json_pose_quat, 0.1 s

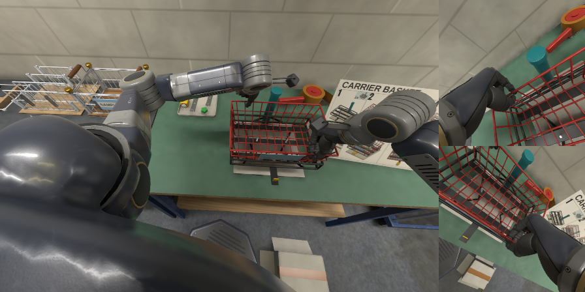R 439 -113 180, -24 -14 -96, 87 40 -28, 0, tips 15 39 124, 23 51 125, 5 49 122, -13 51 122, -27 51 110. L 556 147 177, 2 0 -100, -91 -41 -1, 0, tips 11 -41 122, 18 -54 126, 7 -45 63, -10 -43 56, -22 -41 51. Base. Head 28 58. Camera 96 31 618, 47 24 -85, 46 -89 0
{"right": {"position": [0.439, -0.113, 0.180], "rotation": [0.066, -0.535, -0.833, 0.126], "gripper": 0.000, "thumb": [0.015, 0.039, 0.124], "index": [0.023, 0.051, 0.125], "middle": [0.005, 0.049, 0.122], "ring": [-0.013, 0.051, 0.122], "little": [-0.027, 0.051, 0.110]}, "left": {"position": [0.556, 0.147, 0.177], "rotation": [0.004, -0.841, 0.541, -0.007], "gripper": 0.000, "thumb": [0.011, -0.041, 0.122], "index": [0.018, -0.054, 0.126], "middle": [0.007, -0.045, 0.063], "ring": [-0.010, -0.043, 0.056], "little": [-0.022, -0.041, 0.051]}, "base": [0.000, 0.000, 0.000], "head": [0.481, 1.014]}

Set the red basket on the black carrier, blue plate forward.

{"right": {"position": [0.438, -0.113, 0.180], "rotation": [0.066, -0.536, -0.832, 0.125], "gripper": 0.007, "thumb": [0.015, 0.032, 0.123], "index": [0.025, 0.061, 0.125], "middle": [0.005, 0.057, 0.123], "ring": [-0.013, 0.057, 0.122], "little": [-0.028, 0.060, 0.110]}, "left": {"rotation": [0.004, -0.840, 0.542, -0.007], "gripper": 0.012, "thumb": [0.013, -0.027, 0.123], "index": [0.017, -0.065, 0.126], "middle": [0.007, -0.044, 0.069], "ring": [-0.010, -0.041, 0.062], "little": [-0.021, -0.040, 0.056]}}
